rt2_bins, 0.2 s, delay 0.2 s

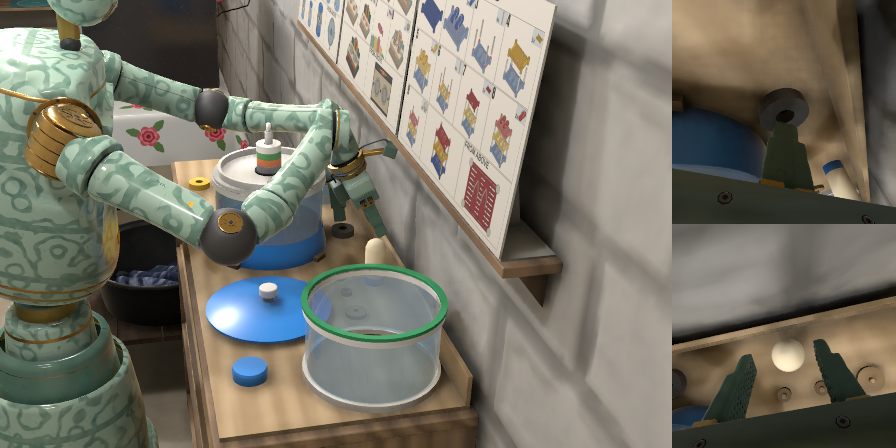R 639 -220 139, 43 1 -90, 0 -100 -1, 56. L 623 3 50, 2 -48 -88, 75 -57 33, 0. Base. Camera 222 -1633 848, 21 87 -44, 97 -23 2

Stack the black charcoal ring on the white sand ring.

0 128 128 128 128 128 128 125 129 127 123 128 128 128 255 128 128 128
